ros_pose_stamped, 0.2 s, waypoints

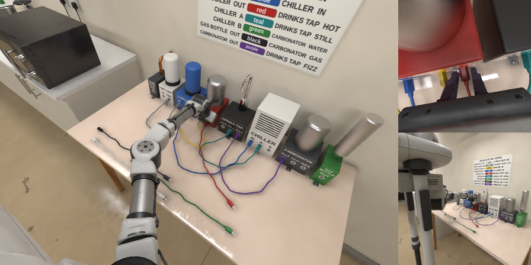R 955 286 57, 44 -1 -90, -1 -100 1, 28. Base. Camera 305 -69 829, 55 35 -76, 57 -82 3
pose: {position: {x: 0.9553, y: 0.2860, z: 0.0570}, orientation: {x: 0.974, y: -0.004, z: 0.226, w: 0.004}}
gripper: {position: 0.0276}
base: {forward: 0.0000, left: 0.0000, turn_left: 0.000}

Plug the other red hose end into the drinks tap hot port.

pose: {position: {x: 0.9543, y: 0.2857, z: 0.0614}, orientation: {x: 0.974, y: -0.004, z: 0.226, w: 0.004}}
gripper: {position: 0.0326}
